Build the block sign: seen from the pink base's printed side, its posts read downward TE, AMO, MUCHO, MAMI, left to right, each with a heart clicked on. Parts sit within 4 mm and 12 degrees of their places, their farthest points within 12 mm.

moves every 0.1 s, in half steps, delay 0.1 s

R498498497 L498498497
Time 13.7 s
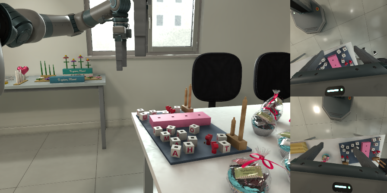C515 R498507389500600500503500600128e486450305 L473528487500600500503500600128e405478534

B502500504
B508500514
B517501528
L501500502 B525502542
B532503554
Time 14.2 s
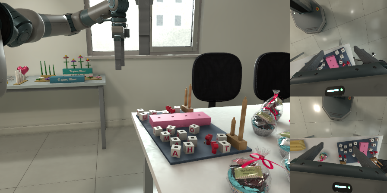C515 R502507398500600500496500600128e496450314 L470528494500600500496500600128e399477536

B538504564
B542504571
B544504575
B545505577
B545505576
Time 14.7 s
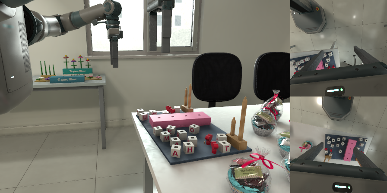C515 R512507434500600500471500596128e528450351 L457528518500600500471500596128e377478541

B542505572
B538504565
B532503556
B525502544
B517501530
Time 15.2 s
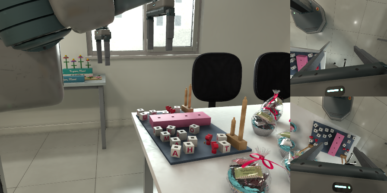C515 R513507467500600499450500587128e546450389 L440529537500600500450500587128e357478540

B509500516
hold
hold
R498498497
hold
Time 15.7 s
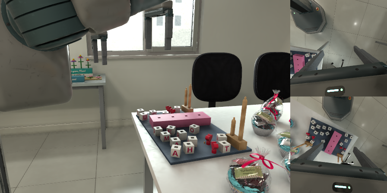C515 R512507470500600500448500585128e548450393 L437528538500600500448500585128e354478540

hold
hold
hold
hold
R511502505500500500460
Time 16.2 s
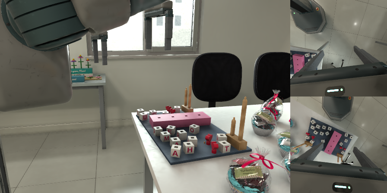C515 R512507470500600500448500585128e548450394 L438528538500600500448500585128e354478540

R525512519500502500460
R549532536500506500460
R570552552500512500460
R585568563500516500460
R591574568502518499473
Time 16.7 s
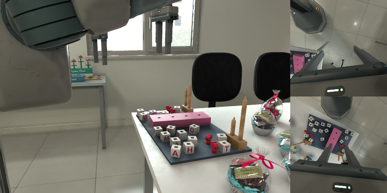C515 R522514478499600499453500588043e547456398 L438528538500600500448500585128e354478540

R594580569502518499500
R594580569503518498500
R595584571501518497500
R592584570501518497500
R588584568501518497500
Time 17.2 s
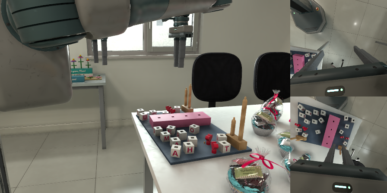C515 R541531493499600499464501593027e543468409 L438528538500600500448500585128e354478540

R584578561503516498500
R567568548503512498500
R549552532
R527530518
R512514506
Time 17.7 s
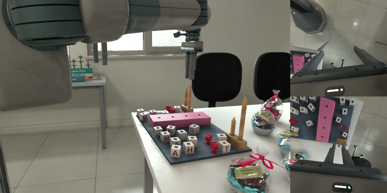C515 R554545503499600499472500596027e532478421 L438528538500600500448500585128e354478540

hold
hold
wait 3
R498496494
R497494492
hold
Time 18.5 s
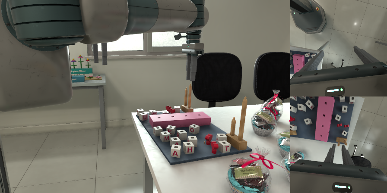C515 R555545504500600500471500596027e532479421 L438528538500600500448500585128e354478540

hold
hold
R498512497500502500500
R497530499
R499552498
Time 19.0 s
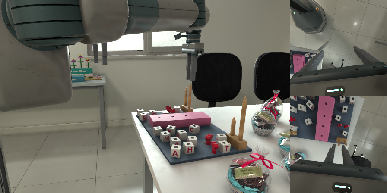C515 R555546504500600500472500596027e532479421 L438528538500600500448500585128e354478540

R499566498
R499572496
R499566496
R499546496
R499526496
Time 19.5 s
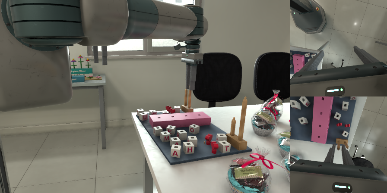C515 R555559504500600500472500596027e532487422 L438528538500600500448500585128e354478540

hold
hold
hold
R499498496502500499473
hold
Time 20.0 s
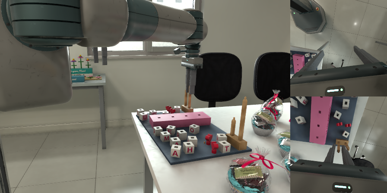C515 R555562504500600500472500596026e532488422 L438528538500600500448500585128e354478540

hold
hold
R498494497
R498478497
R498460497
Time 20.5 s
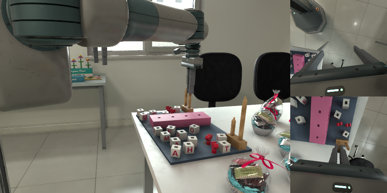C515 R555561504500600500472500596009e532488421 L438528538500600500448500585128e354478540

R497434495
R494422492
R478430479
R460452460498502501500
R438474438498504501500
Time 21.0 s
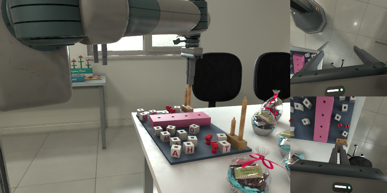C515 R552548502501600500473500596009e536480417 L437528538500600500448500585128e354478540

R422486423498506501500
R409494410501506502500
R401498403499506503500e555480425
R397502401499506503500e545482435
R396504399499508503500
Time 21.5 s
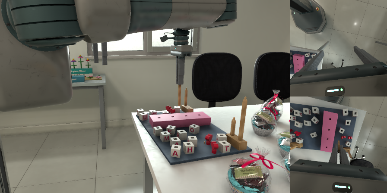C515 R535547485501600501476500597009e550475401 L438528538500600500448500585128e354478540

R399506402498508501500
R402508405498508501500
R415512420
R435514438
R460512460
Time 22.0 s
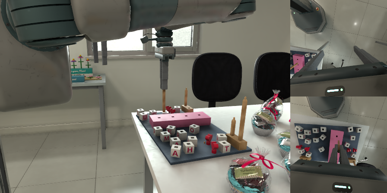C515 R517549468501600501481500598009e555473392 L437528538500600500448500585128e354478540

R480508478
hold
hold
hold
R498500497 L502498496500500500460
R498504497501502502500 L514502488500500500460
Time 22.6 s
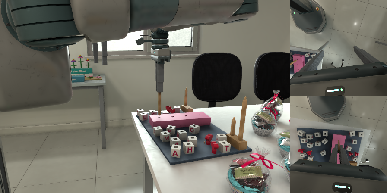C515 R515550465501600500481500598009e555474391 L438528538500600500448500585128e355478540

R498512497 L532506480500502500460
R501516497 L563520464500508500460
R501520497 L590532450500514500460e590442525
R502524499 L610546441500520500484e618450530
R499528498 L620552439500522500500e634454529
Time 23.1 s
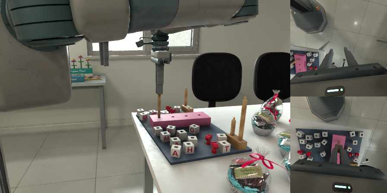C515 R514553465500600500482500598009e556476391 L448532533499600500452500588041e367469544

R499534498 L625556438501524497500e647462523
R498542497 L628558439501526497500e649462516
R498548497 L628558443501526497500
R499550498 L631560446499526498500
R501542497 L631560451499526498500
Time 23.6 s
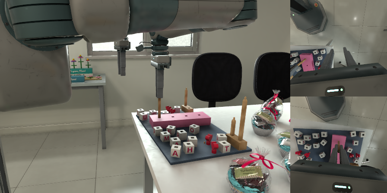C515 R514558465501600500482500598009e555479392 L474544521499600501468499595041e398461547

L632560452499526498500
R498520497 L632562455501526497500e651510479
R498516497500500500518 L634562458499526496500e648518471
R498514497 L636562464501526497500e640524467
R499502498 L635560470501526497500e640536459
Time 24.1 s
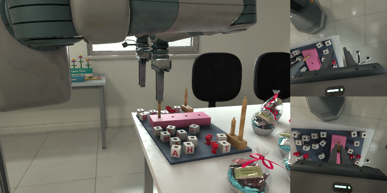C515 R514562465500600500482501598027e555482392 L500557513499600500486500599041e429464543

R498476497 L633558471501526497500e632540455
R499464496 L632560477501524497500
R520462498 L632562484501524497500
R546472500500502500500 L627560490501520497500
R583492496500506500500 L604552496501516497500
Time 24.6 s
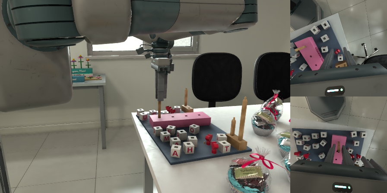C515 R516558465500600500482500598027e556478391 L528570508499600500503501600041e455473533

R609510488500510500500 L575538499
R624524472500512500500 L543522502
R626530461500514500514 L520508501
R623534446502514499500
R617536434502514499500
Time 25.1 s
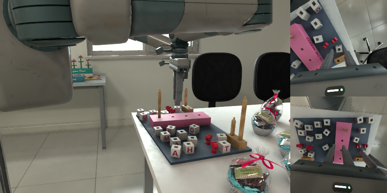C515 R538561462500600500489500599041e562482379 L540577509499600500509500600041e463479529

R608538421502514499500e529522415
R597540409500514500500e527522409
R585542398499514498500e523518404
R574542388499514498500
R560540386500514500500
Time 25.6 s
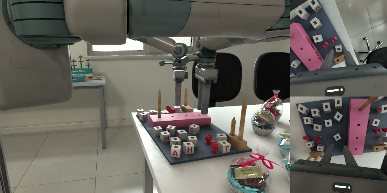C515 R560569445500600500499500600041e567486359 L540577508500600500509500600041e463479529

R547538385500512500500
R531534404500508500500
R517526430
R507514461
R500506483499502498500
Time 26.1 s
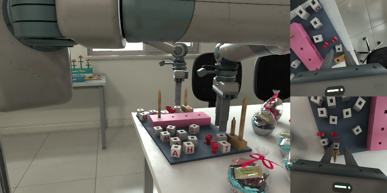C515 R568576425500600501505499600041e569489342 L540577508500600500509500600041e463479529

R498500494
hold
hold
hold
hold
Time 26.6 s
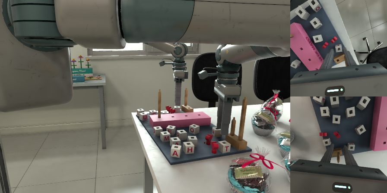C515 R568577424500600500506500600041e569489341 L540577508500600500509500600041e463479529

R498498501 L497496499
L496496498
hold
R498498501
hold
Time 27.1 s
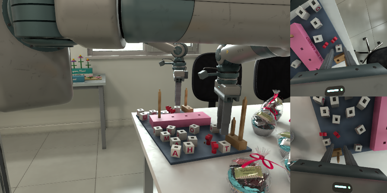C515 R568577424500600500506500600041e569489341 L540577508500600500509500600041e463479529

hold
R500492510500498500500 L498510501
R500486524 L498522504e508512494
R501484555500492500500 L498542504
R504488583500490500500 L498552501
R504494601500486500500 L497544499
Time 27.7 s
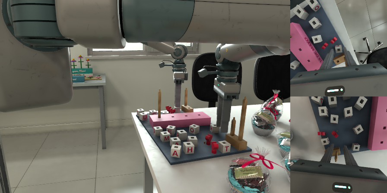C515 R569575430500600500504500600041e569489349 L540581509500600500509500600041e464481528

R505502606500486500500 L500528500502500499460
R503508585500488500500
R502512559
R502510530502496499500 L498498497
L498494497
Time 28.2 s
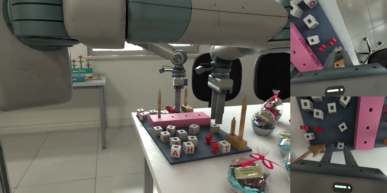C515 R570577447499600499496501600041e566491365 L540586509500600500509500600028e464483528

L498480497
L498460497500504500500
L493436490500514500500
L487420482500528500500e492456503
L482416471500540500500e486450505
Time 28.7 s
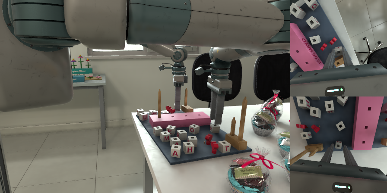C515 R570577448500600500495500600041e566491365 L540579508500600500513500599028e463479529

L476418465500546500500e488452504
L473426458498550501500
L471430454498550501500
L468436449498550501500
L468438447500550500500
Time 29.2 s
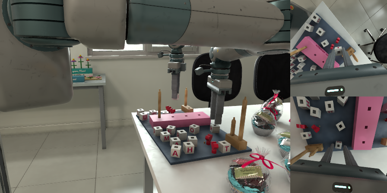C515 R570577448500600500495500600041e566491365 L535564501501600500544500590028e459469530

L464442445500550500500
L465444442500550500500e495468496
L464446440501550502500e498468494
L462448438501550502500e500470493
L461452437501550502500e500472493
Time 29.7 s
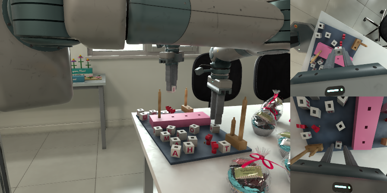C515 R570577448500600500495500600041e566491365 L529552489501600500573499568028e457462530

L460454435498550501500e498476494
L460456435498550501500e502476492
L457460435498550501500e503478491
L457464430500550500500
L456472429500546500500
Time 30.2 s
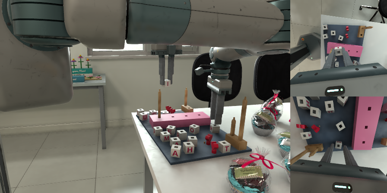C515 R570577448500600500495500600041e566491365 L521543476501600500592499538028e456456528

L462488438500536500500
L470504453498524501500
L482510471
L490508485
hold
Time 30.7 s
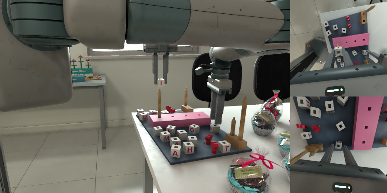C515 R570577448500600500495500600041e566491365 L515542466500600500598500518028e459456527

hold
hold
hold
L499506498
L499514498
L499524498
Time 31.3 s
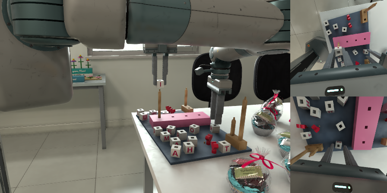C515 R570577448500600500495500600041e566491365 L515544466500600499598500518028e459456527

L499532498
L497542499
L497552499e511532502
L497572499e514544503
L499590498e520552498
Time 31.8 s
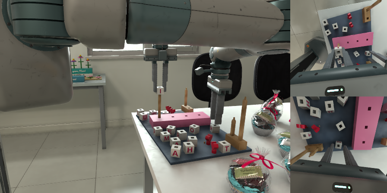C515 R570577448500600500495500600041e566491365 L515553466500600499598500518028e461462527

L499604498
R499500498 L499606498
R499508498 L499592498
R496520498 L499572498
R496538498 L499548498
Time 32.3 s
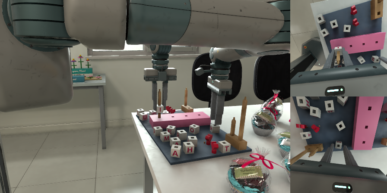C515 R570579448500600500495500600041e566492365 L515573465500600499598500518028e465474527

R496548498e495528511 L499530498
R498542497e496522508 L497516499
R499526498
hold
R497502499
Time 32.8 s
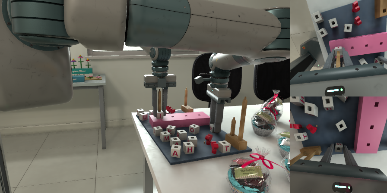C515 R570586448500600500495500600041e565496366 L515577465500600500598500518028e465477527

hold
R497500499500500500460 L497500499500500500513
hold
hold
L499498498
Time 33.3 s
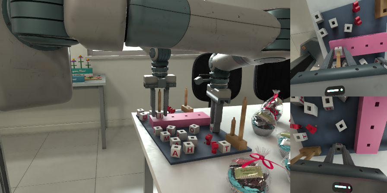C515 R570586448500600500495500600028e565496366 L515577465500600500598500518041e465477527

R499498498 L499494498
R499496498 L499480498
R499492498 L497464502
R496480501 L494454519
R489464502500502500500 L490450541
R473450507500514500500 L503450571500496500500e449472532
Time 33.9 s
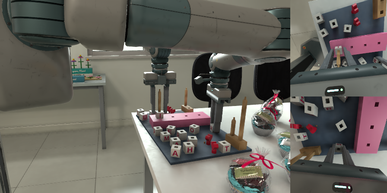C515 R570585448500600500495500600028e566495366 L514572467500600500598500518041e462473529

R456440513500526500500 L522450599e448472531
R444440517500538500500 L547452611500494500500e462478522
R439442518500544500500 L568452613500494500486e478482510
R439446518500548500500 L581454607500492500500
R441448517498550501500 L591454600502492499500
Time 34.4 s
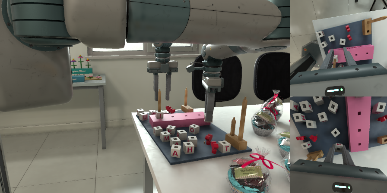C515 R561573451500600500517500599028e565488368 L522563487500600499598500522027e454469533

R441446517498550501500 L598454595502492499500
R439448518500550500500 L600456592504492499500
R439448518500550500500 L602460588e556504461
R439448518500550500500 L599464577502494499500e561504455
R438450516501550502500 L581478561502496499500e558510457
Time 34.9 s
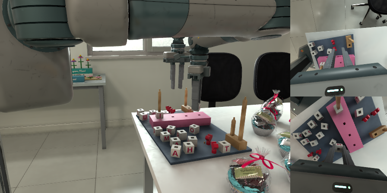C515 R549563455500600500550500586028e564482373 L542554507500600499596501527027e462469528

R436450517500550500500 L560490541
R436450517500550500500 L532500522
R438450519500550500500e486464532
R436450517500548500500
R436454517500548500500
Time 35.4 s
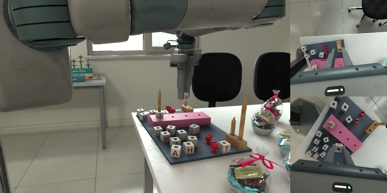C515 R536553459500600500577500563028e561475379 L552552514500600500596500528027e468470524

R435454518500550500500
R435456518501550502500
R432456521501550502500
R430462519501548502500
R436476517500536500500
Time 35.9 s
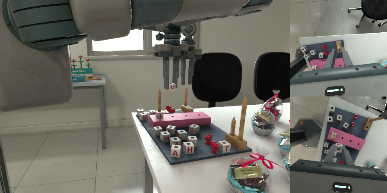C515 R523544463500600500594500533028e557468387 L552552514500600500596500528027e468470524

R449492514500524500500
R467500508
hold
hold
hold
